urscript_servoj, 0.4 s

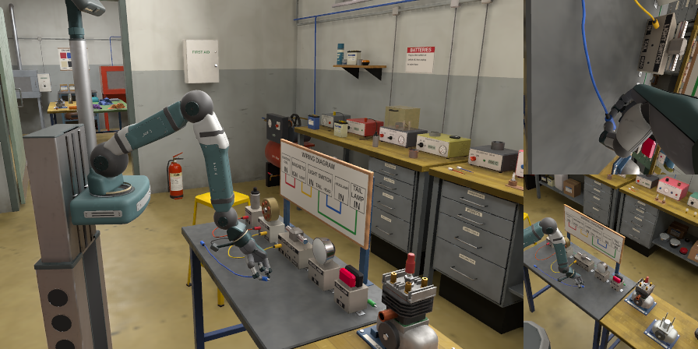R joints 12 54 119 -32 -80, 547 -130 836, 28 -66 -69, 63 67 -38, 1, tips 18 34 106, 19 58 108, 7 43 66. Torso joints 728. Base. Camera 479 -1338 1521, 5 96 -27, 100 -5 0
servoj([0.2012, 0.9386, 2.0851, -0.5505, -1.3894])
rq_move(252)
set_thumb([0.018, 0.034, 0.106])
set_index([0.019, 0.058, 0.108])
set_middle([0.007, 0.043, 0.066])
set_torso([0.728])
set_base([0.000, 0.000, 0.0000])

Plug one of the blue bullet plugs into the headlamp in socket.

servoj([0.1265, 0.9959, 1.8486, -0.2513, -1.9230])
rq_move(255)
set_thumb([0.020, 0.052, 0.096])
set_index([0.022, 0.041, 0.096])
set_middle([0.007, 0.044, 0.063])
set_base([0.000, 0.000, -0.0005])
